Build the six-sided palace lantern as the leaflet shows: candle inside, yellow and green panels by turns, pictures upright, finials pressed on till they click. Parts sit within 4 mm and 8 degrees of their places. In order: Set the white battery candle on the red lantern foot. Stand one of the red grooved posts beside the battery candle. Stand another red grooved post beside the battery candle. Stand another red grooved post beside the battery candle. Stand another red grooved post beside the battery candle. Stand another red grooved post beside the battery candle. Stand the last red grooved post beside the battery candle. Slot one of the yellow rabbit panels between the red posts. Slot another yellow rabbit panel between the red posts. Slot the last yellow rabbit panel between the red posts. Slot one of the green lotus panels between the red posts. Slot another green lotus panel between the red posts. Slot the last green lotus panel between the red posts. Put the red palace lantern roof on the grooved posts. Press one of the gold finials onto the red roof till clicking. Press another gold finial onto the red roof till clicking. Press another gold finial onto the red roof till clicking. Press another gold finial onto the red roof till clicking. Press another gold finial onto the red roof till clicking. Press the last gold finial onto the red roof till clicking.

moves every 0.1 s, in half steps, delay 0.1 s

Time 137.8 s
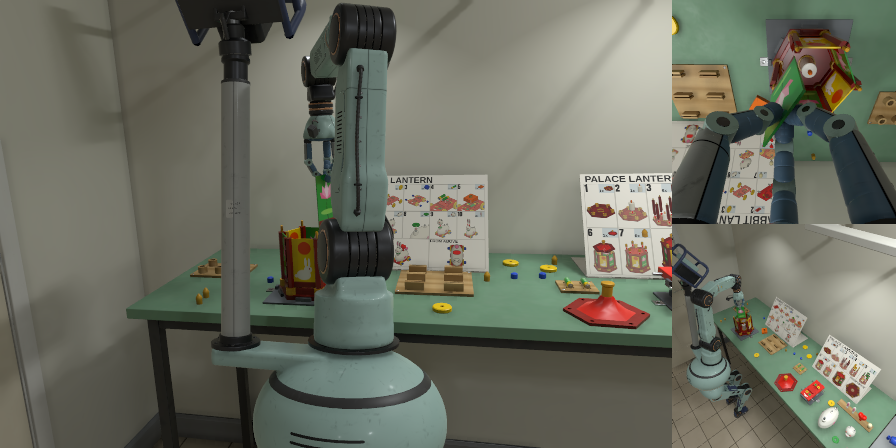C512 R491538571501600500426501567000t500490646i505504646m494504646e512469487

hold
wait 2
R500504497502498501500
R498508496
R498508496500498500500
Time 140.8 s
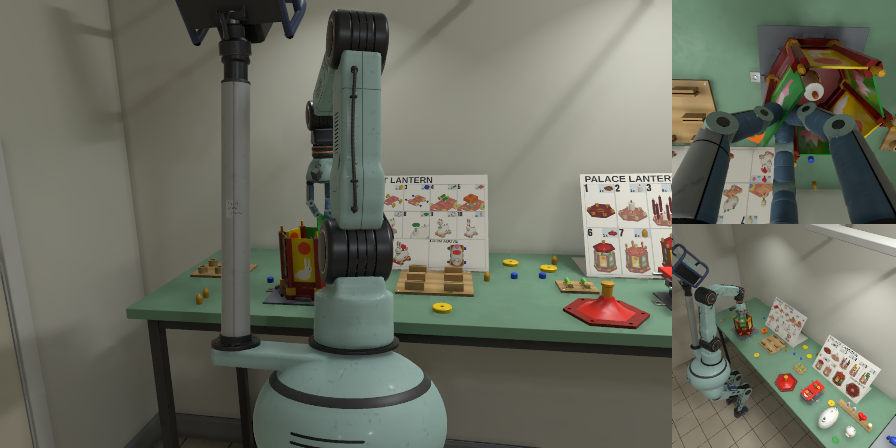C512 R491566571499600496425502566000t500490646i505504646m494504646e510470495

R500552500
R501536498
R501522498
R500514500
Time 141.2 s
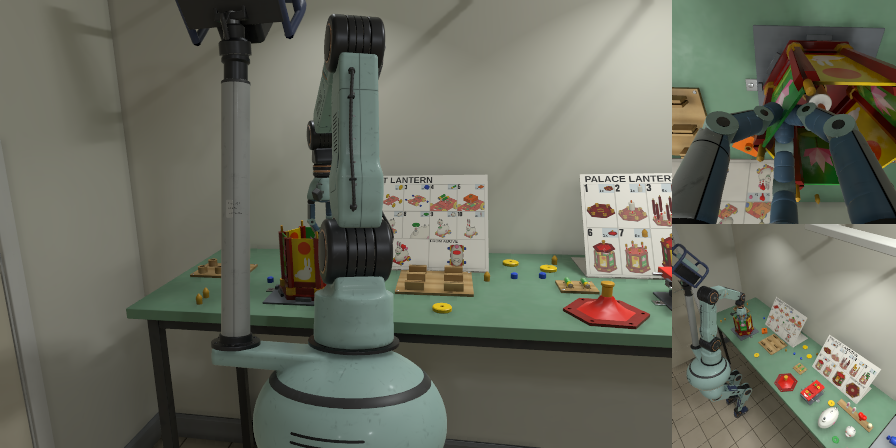C512 R491577571499600497425501566000t500490646i505504646m494504646e509471500

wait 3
R500500500t500507497i491495495m508495495
Rt500501500i499500500m501500500
Rt500498500i502501500m498501500
Rt500496500i504502500m497502500
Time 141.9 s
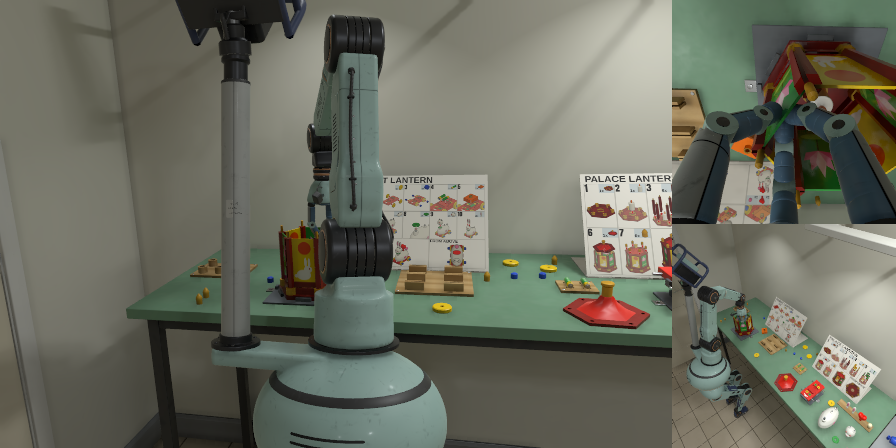C512 R491578571499600497425501566001t500489647i506504646m494504646e509471501

Rt500490499i510505499m491505499
R500498500t500478499i519510500m481510500
R500488500t500484500
R501476498i512506501
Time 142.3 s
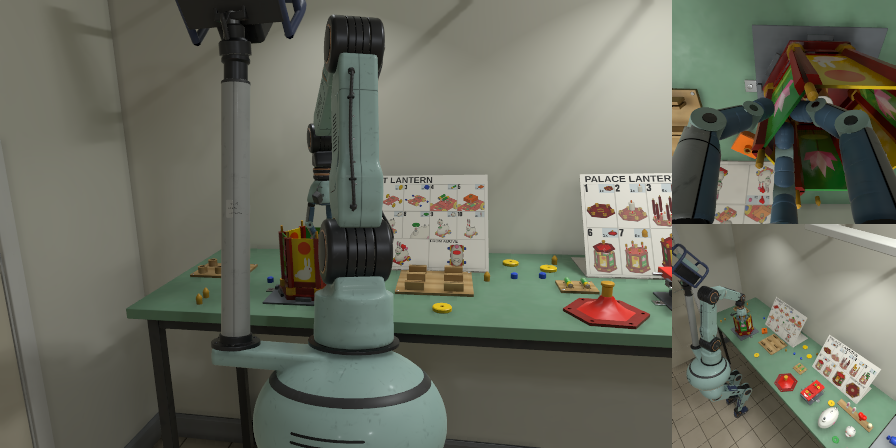C512 R491578571499600497425501566023t500477647i515509646m485509646e509471501

R510454497500504500500m495503500
R521440496500506500500
R545452487500508500500
R569476480500512500500
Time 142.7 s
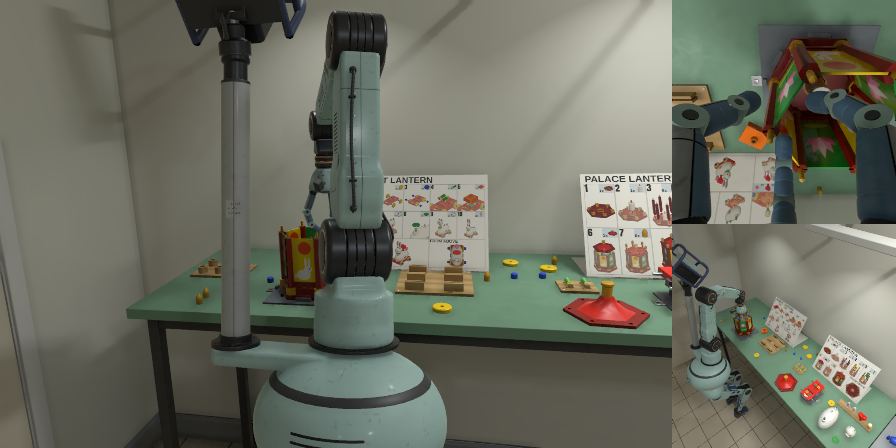C512 R493568570499600497426501568046t500468647i527515647m473515646e510470495

R588498475500514500500
R598512473498516499500
R601518472498518499500
R601520472500518497500
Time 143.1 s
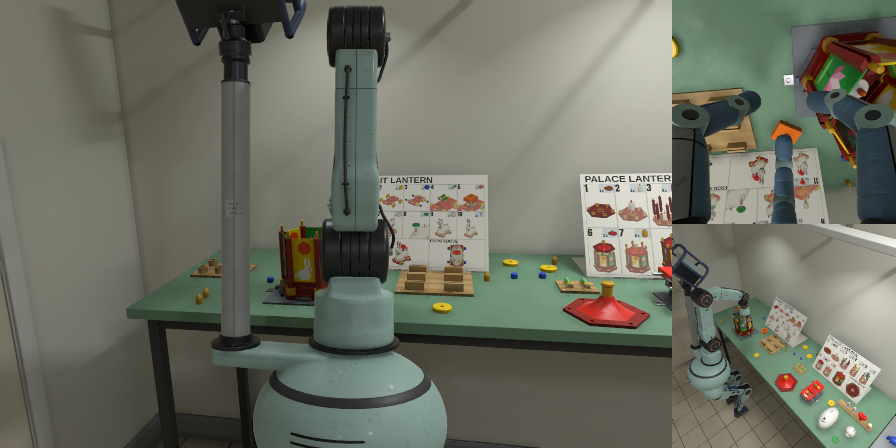C512 R511567565498600497433501575047t500468647i527515647m473515646e510469488

R599520471500520497500
R602520471500522497500
R602520471500522497500
R601520472501522496500
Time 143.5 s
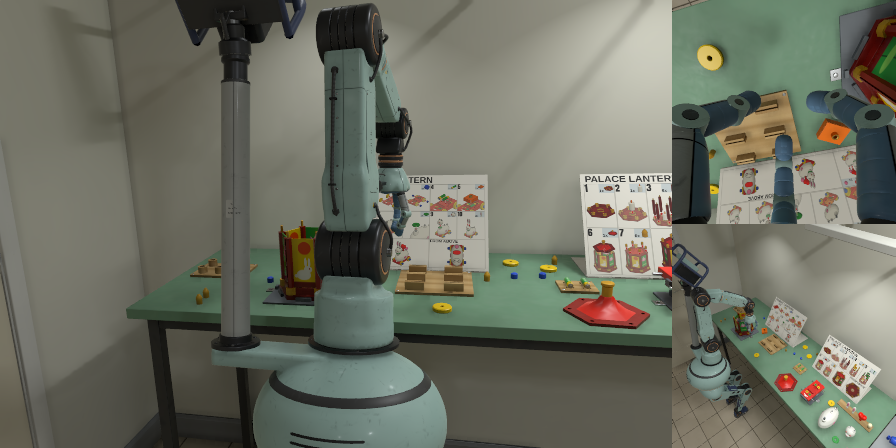C512 R533571559497600498445500584047t500468647i527515647m473516646e507469489

R601520472501522496500
R602520471500524497500
R601520472500524497500
R602520473500524497500
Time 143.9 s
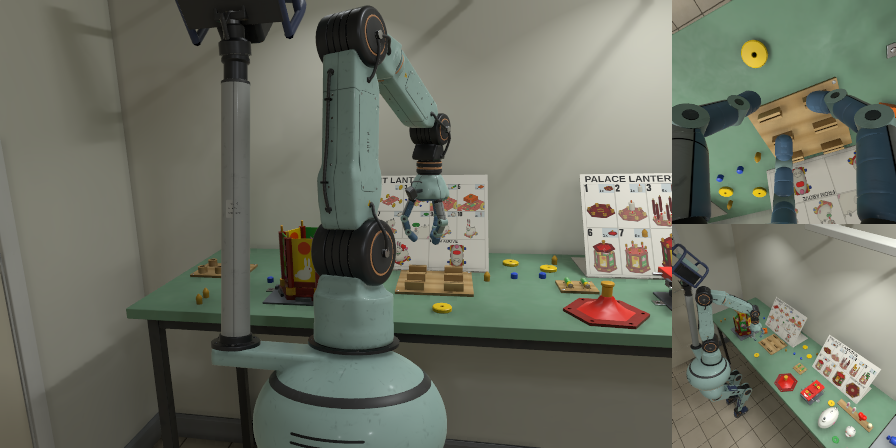C512 R555575552497600499461500592047t500468647i527515647m473516646e509469495

R603522472500524497500
R603522472500524497500
R603520472500524497500
R603520472500524497500
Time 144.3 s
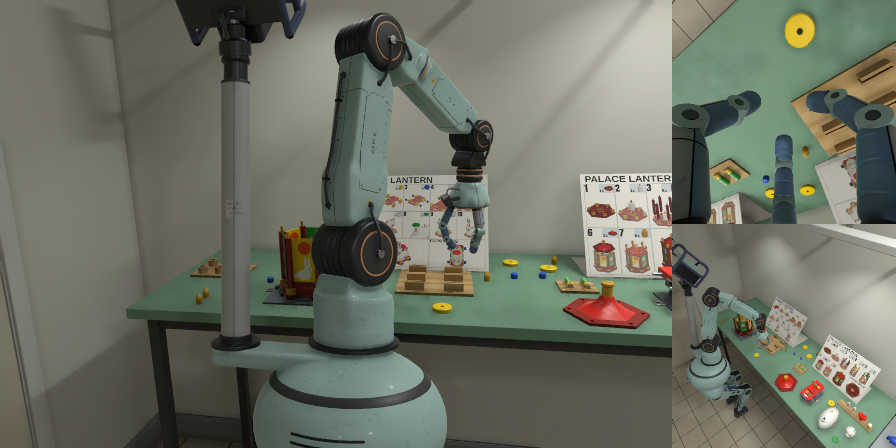C512 R577579546498600499477500597047t500468647i527515647m473516646e518472503

R601522472500524497500
R601522472500522497500
R603522472500522497500
R601522472500520497500
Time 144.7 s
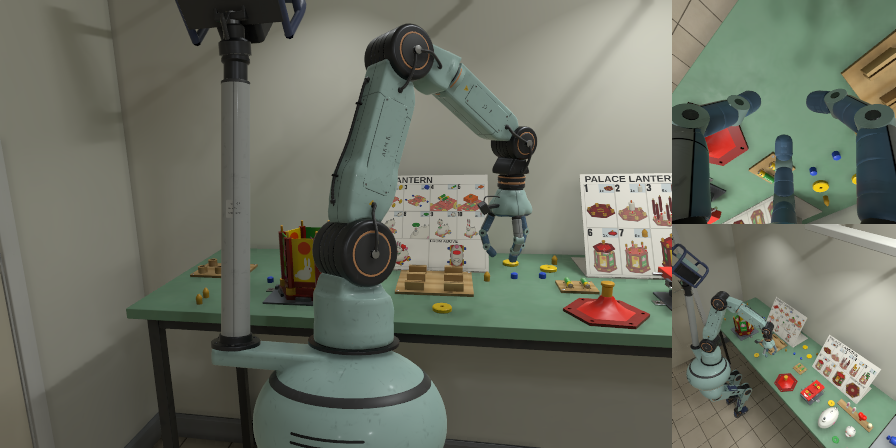C512 R602584539498600500497500600047t500468647i527515647m473516646e537478509

R601520472500520497500
R603520472500518497500
R603522472500518497500
R599522474500516497500
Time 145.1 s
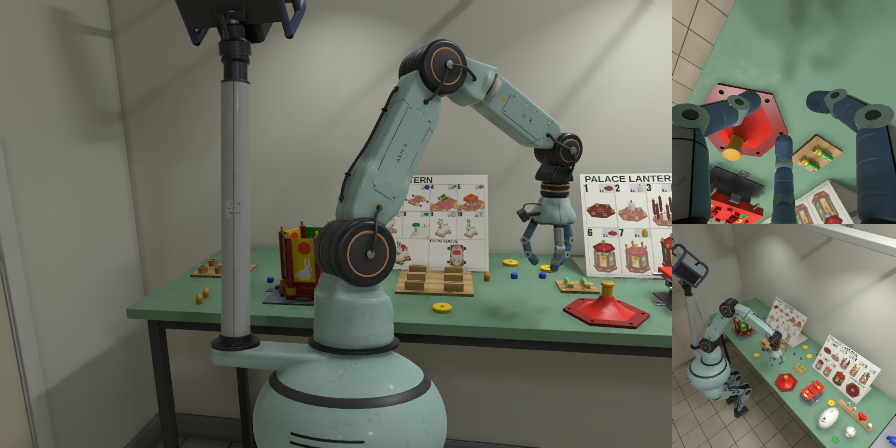C512 R624588533499600500511500599047t500468647i527515647m473516646e553487510

R594520474500514497500
R584518477500510497500
R564514484500506497500
R543510488500504497500
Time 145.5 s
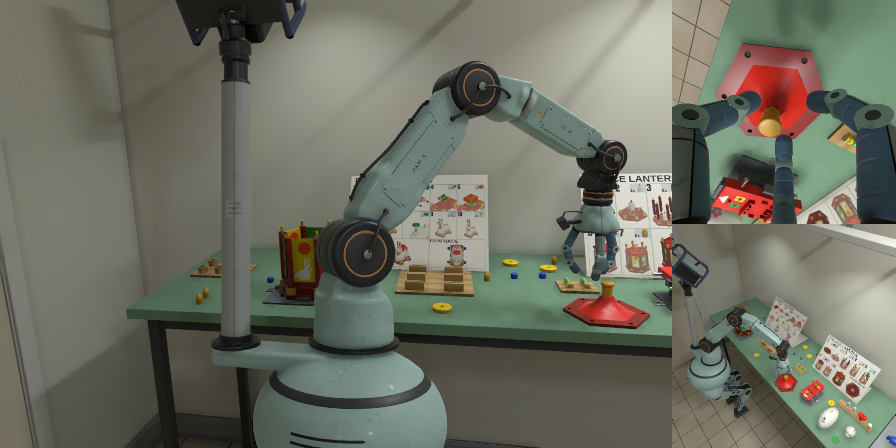C512 R641591527499600500520500598047t500468647i527515647m473516646e564495509

R525506494
R511502499
R503502500
R501500498500502500500
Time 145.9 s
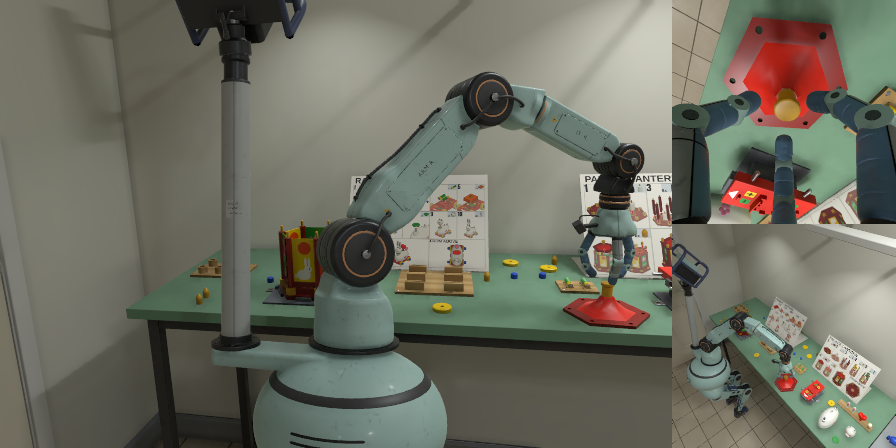C512 R647593526500600500521500598047t500468647i527515647m473516646e569499508

R500500500
R500500500500500500500
R500502500500500500500t500506500i495498500m504498500
R502510504500506500500
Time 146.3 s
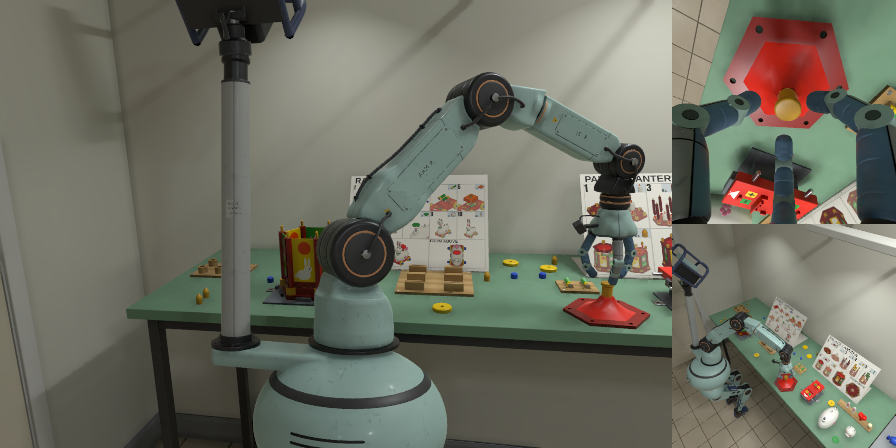C512 R648593526500600500522500598046t500469647i527515647m473515646e569499508

R503520505500512500500t500506500i495497500m504498500
R503530505500512500500t500506500i496497500m504498500
R502538504500508500500t500506500i496497500m504498500
R500532503t500506500i495497500m504498500
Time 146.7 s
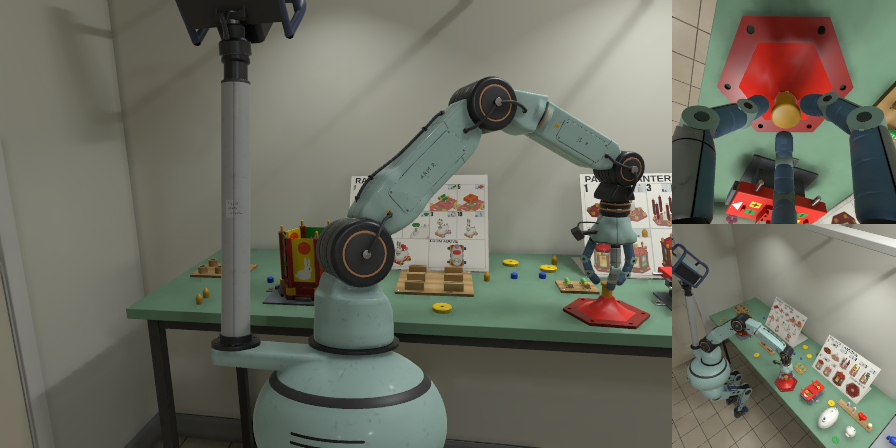C512 R648599527500600500530500596031t500478647i520512647m479513646e571502509

R500520500t500506500i495497500m504498500
R500510500t500506500i495497500m504498500
Rt500506500i495497500m504498500
Rt500500499i499500499m504497500
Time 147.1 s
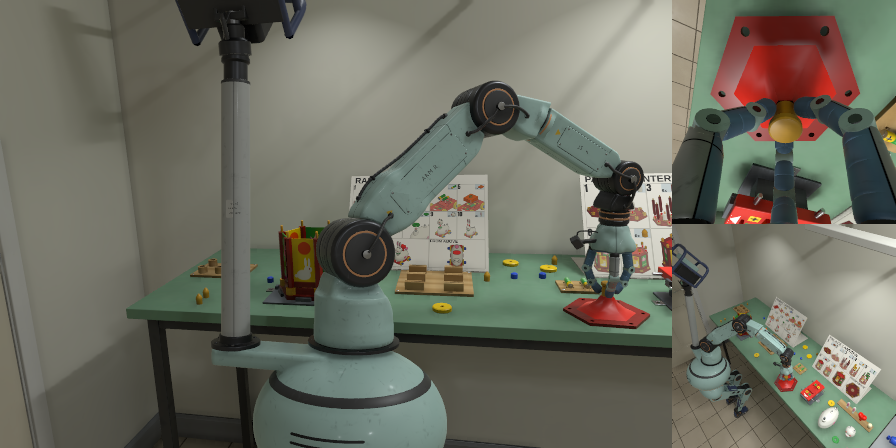C512 R648602527500600500530500595020t500485647i516509647m483510646e572503509

Ri500500499m504497500
Rt500510495i489493494m509495495
Rt500517493i481489490m515491491
Rt500518492i479488488m517490489
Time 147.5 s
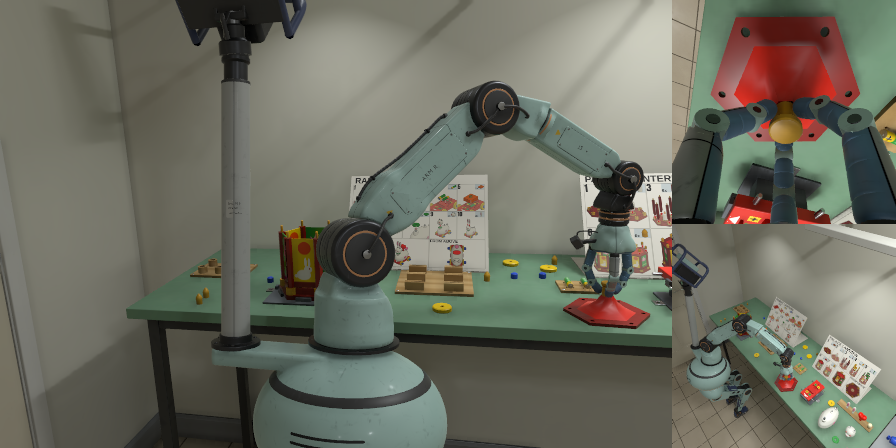C512 R648602527500600500530500595017t500485646i515509646m485509646e572503509

R500498500
R499488502
R494472501i481487488
R481450505
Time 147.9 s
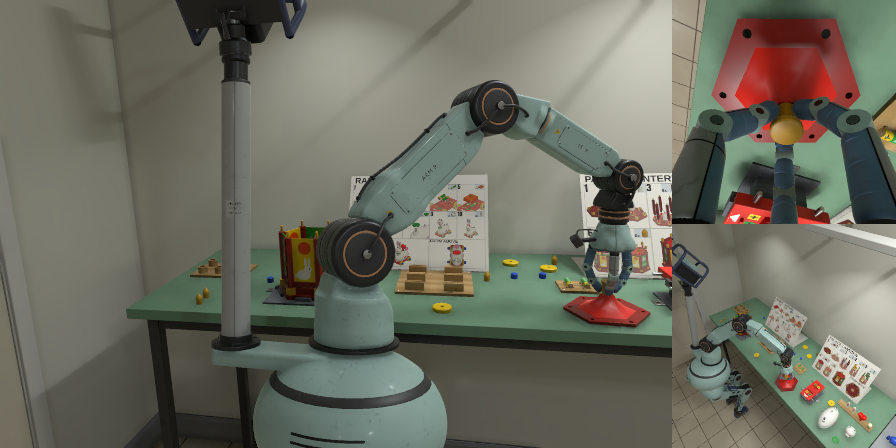C512 R648599527500600500530500595016t500487646i514509646m485509646e571501509

R463434512
R438432520t500517491i478486486m520488487
R419440525500498500500t500519490i476484484m522487485
R409454528t500521488i474483482m524486483
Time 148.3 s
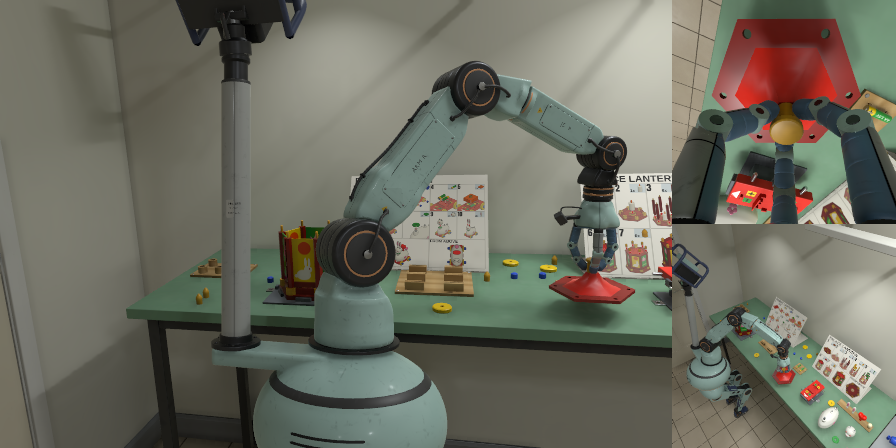C512 R638587530500600500530500596016t500487646i514509646m485509646e562493509

R405462530
R403468530
R403472530499498502500
R403472530
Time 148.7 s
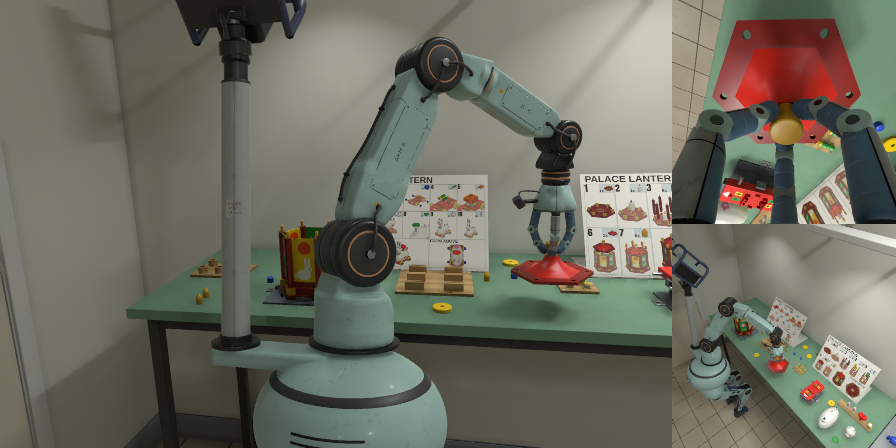C512 R615579538501600500528500596016t500487646i514508646m486509646e541480509

R401472532500498503500
R403472530
R401472532
R401472532500498500500
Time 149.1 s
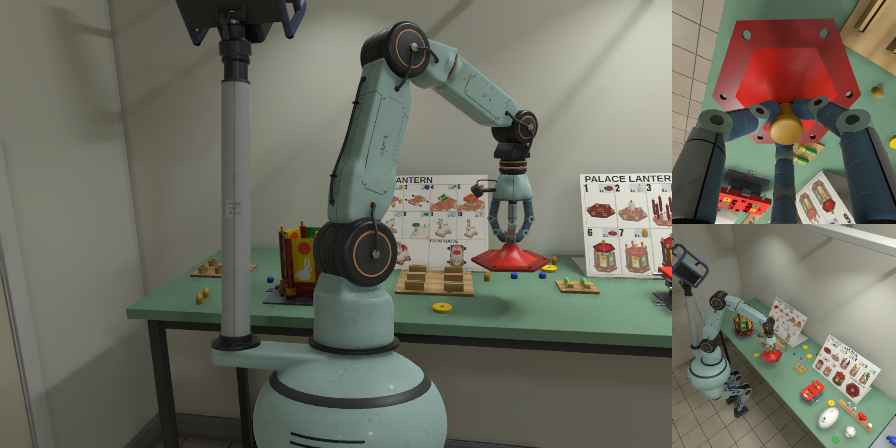C512 R596574544500600500527500596016t500487646i514508646m486509646e528475506

R401472532
R401472532500498503500
R401472532500498503500
R403472530500498503500
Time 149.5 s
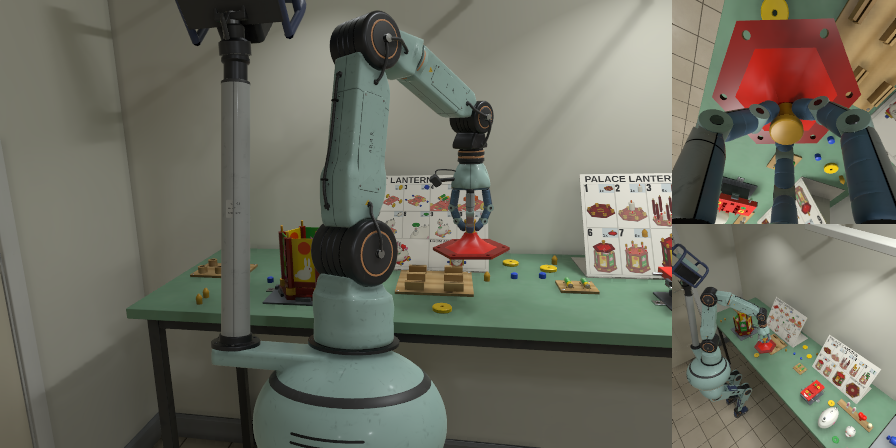C512 R574568551501600500526500597016t500487646i514508646m486509646e515471500

R401470532
R403472530500498503500
R404472531
R403472533499498502500
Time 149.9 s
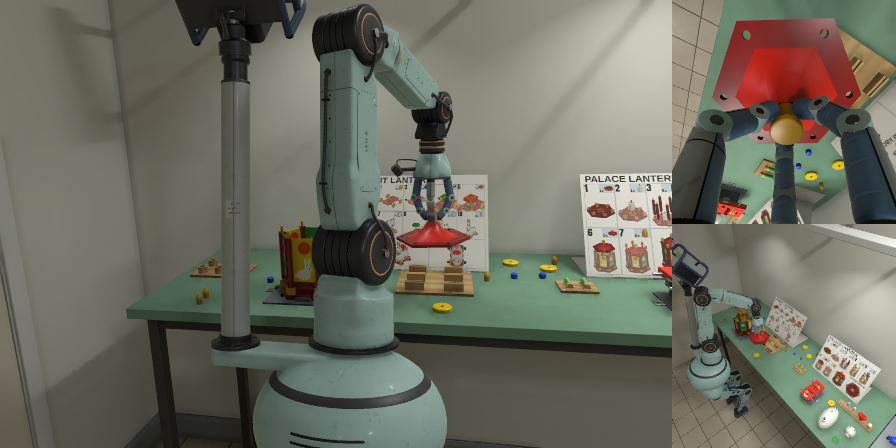C512 R553562557501600500525500597016t500487646i514508646m486509646e507469492

R400472533
R401472532502498501500
R401472532
R400476533500498503500
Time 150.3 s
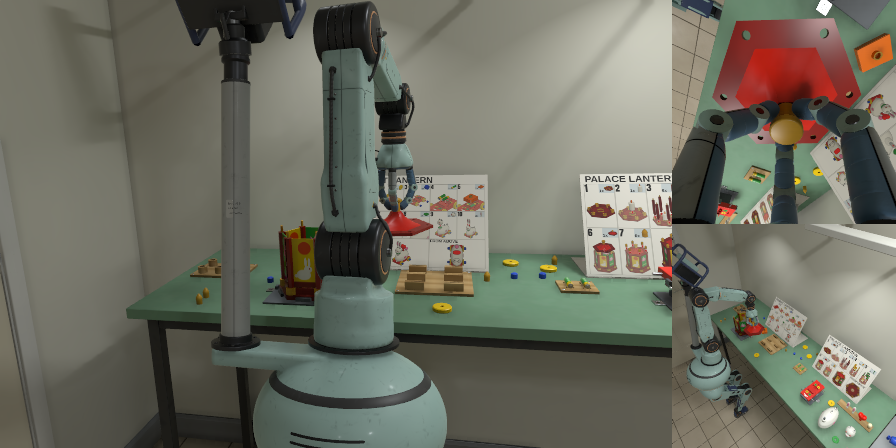C512 R531556564501600500524500597016t500487646i514508646m486509646e506468485

R400480533500498503500
R400488533
R399494535500498503500
R397500534
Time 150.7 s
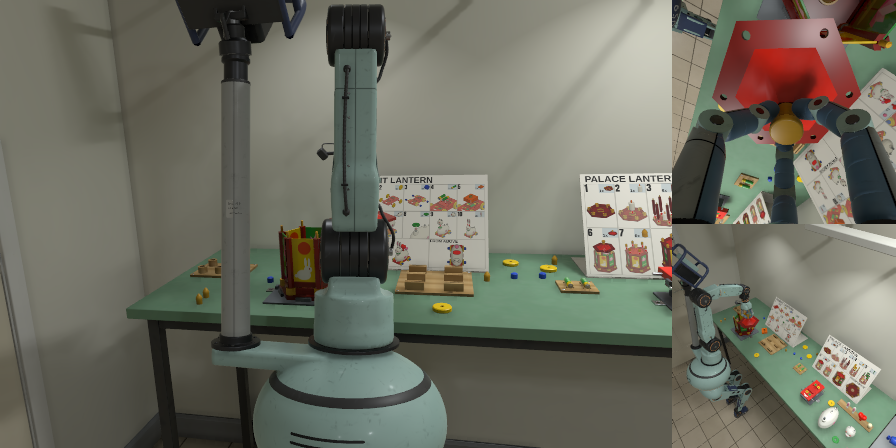C512 R509552571501600500523500597016t500487646i514508646m486509646e510468487

R400502533
R404502531
R414504529502498501500
R431504522
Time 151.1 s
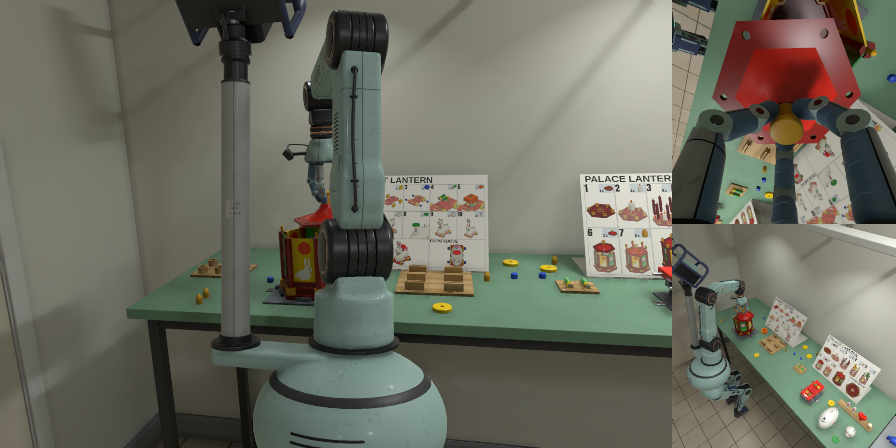C512 R488553578501600500522500598015t500487646i514508646m486509646e510470496

R455504515
R474502510
R488500506i475483482m524485483
R496500502
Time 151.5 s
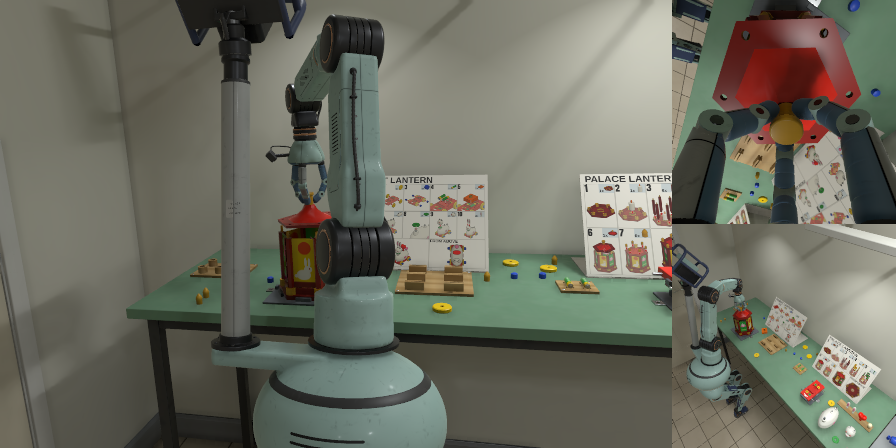C512 R480553581500600500521500598015t500487646i514508646m486509646e508471501

hold
hold
hold
R500500500499502502500
R498504499498504503500
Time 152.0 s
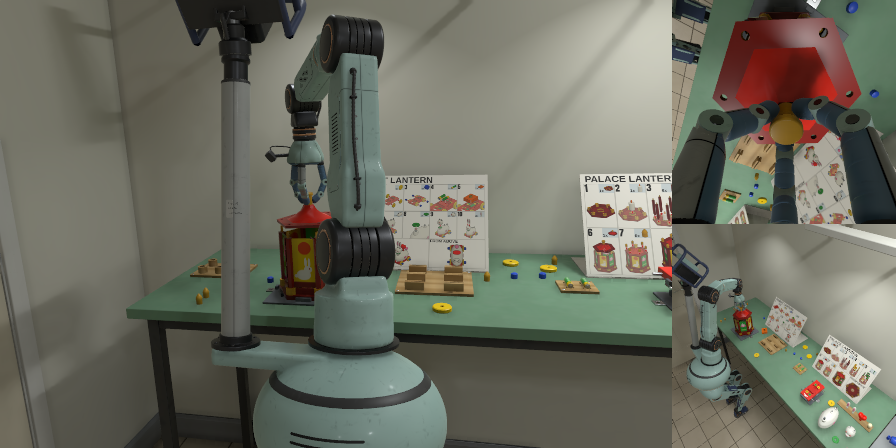C512 R479553581500600500521500598015t500487646i515508646m486509646e508471502

R500508497498506503500
R500508497498504503500
R501508498498502503500
R500510500
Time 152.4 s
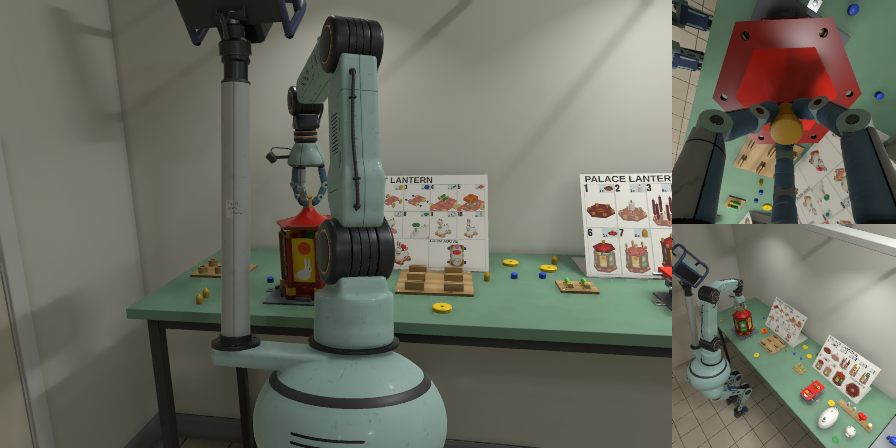C512 R479555581497600498524502597015t500487646i515508646m486509646e508471502

R500510500
R500510500
R500510500
R500510500
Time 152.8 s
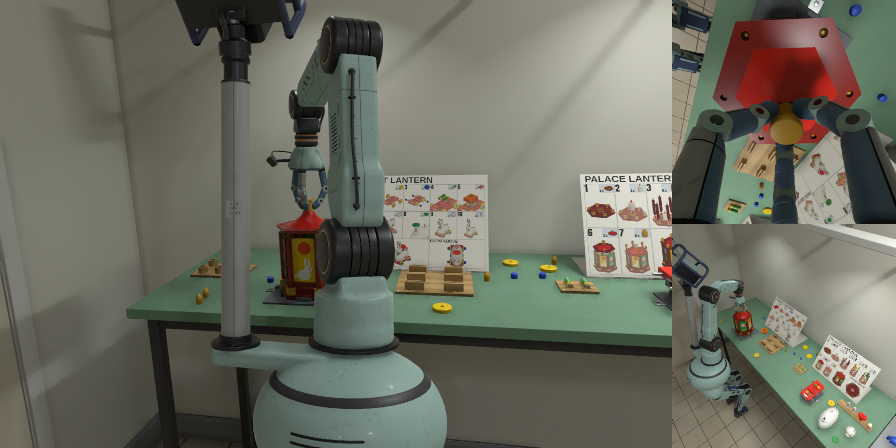C512 R479558581497600498525503597015t500487646i515508646m486509646e508471503

R500508500
R500510500
R500510500
R500510500
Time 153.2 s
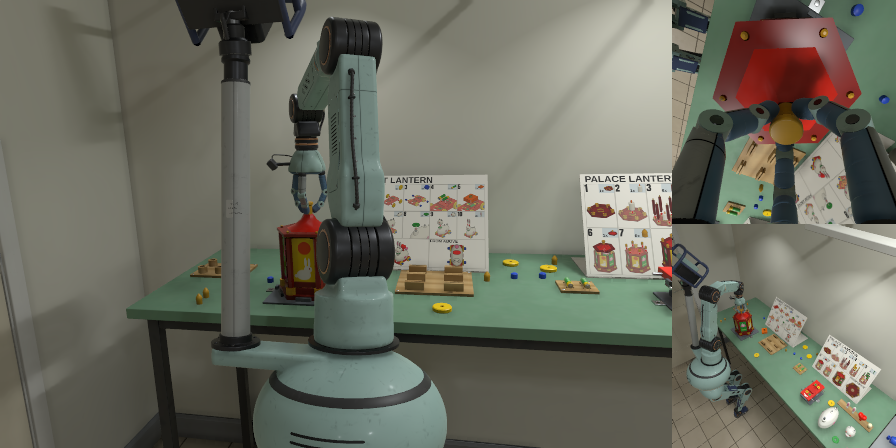C512 R479560581497600498525503597015t500487646i515508646m486509646e507471504

R500506500
Rt501520489m524485482
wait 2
Rt500511495i486491493m513492493
R500502500t500501500i499500500m500500501
Rt500498500i502501500m498501500
R500504500t500496500i503502500m497502500
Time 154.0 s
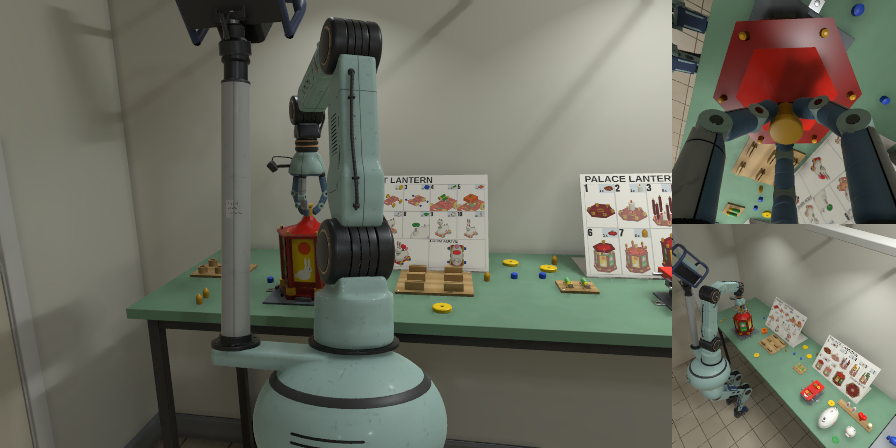C512 R479561581497600498525503597019t500485647i516509647m484510646e507471504

Rt500488499i508505499m491505499
R500500500t500488499i509505499m490505500
R500490500t500492500i505503500m495502501
R500476500
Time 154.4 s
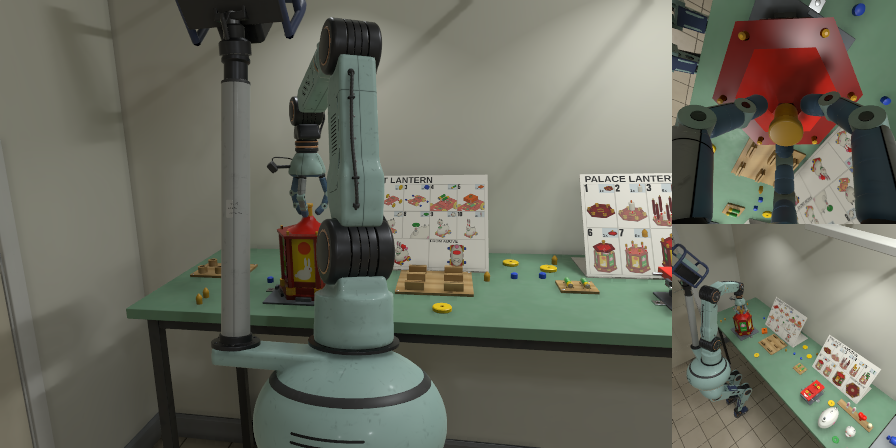C512 R479561581497600498525503597038t500473646i523513646m476514646e507472504

R500458500502500497500t500500501
R500446500504500495500t500501500
R500450500
R498462499501500498500
